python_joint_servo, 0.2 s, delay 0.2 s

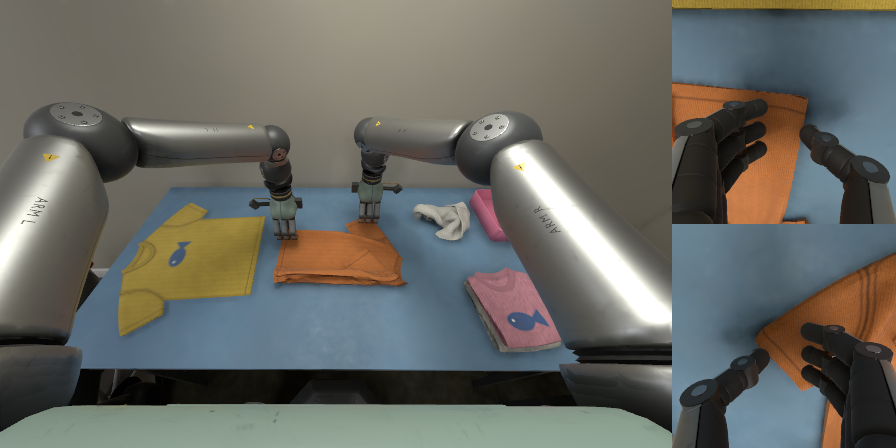R joints 100 2 -130 51 -64 33 -37, 669 -104 39, -4 0 -100, -100 0 4, 29, tips 0 -23 144, 23 24 146, 0 24 146, -23 23 147. L joints 102 20 -120 79 -68 17 -31, 601 153 38, -3 0 -100, 100 0 -3, 31, tips 0 24 144, 23 -23 146, 0 -24 146, -23 -23 147. Torso joints 658. Base. Head 0 49. Camera 135 1 601, 66 0 -75, 0 -100 0
right.servo_j([1.744, 0.037, -2.268, 0.897, -1.124, 0.580, -0.648])
right.gripper.move(0.029)
right.move_thumb(0.000, -0.023, 0.144)
right.move_index(0.023, 0.024, 0.146)
right.move_middle(0.000, 0.024, 0.146)
right.move_ring(-0.023, 0.023, 0.147)
left.servo_j([1.782, 0.349, -2.097, 1.377, -1.179, 0.301, -0.540])
left.gripper.move(0.031)
left.move_thumb(0.000, 0.024, 0.144)
left.move_index(0.023, -0.023, 0.146)
left.move_middle(0.000, -0.024, 0.146)
left.move_ring(-0.023, -0.023, 0.147)
torso.move(0.658)
base.move(0.000, 0.000, 0.000)
head.move(0.002, 0.849)

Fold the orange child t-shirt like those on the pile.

right.servo_j([1.695, 0.040, -2.221, 0.859, -1.152, 0.528, -0.686])
right.gripper.move(0.032)
right.move_thumb(0.000, -0.026, 0.144)
right.move_index(0.023, 0.024, 0.147)
right.move_ring(-0.023, 0.025, 0.146)
left.servo_j([1.755, 0.344, -2.104, 1.364, -1.159, 0.283, -0.541])
left.gripper.move(0.032)
left.move_thumb(0.000, 0.026, 0.144)
left.move_index(0.023, -0.024, 0.146)
torso.move(0.659)
head.move(0.005, 0.850)
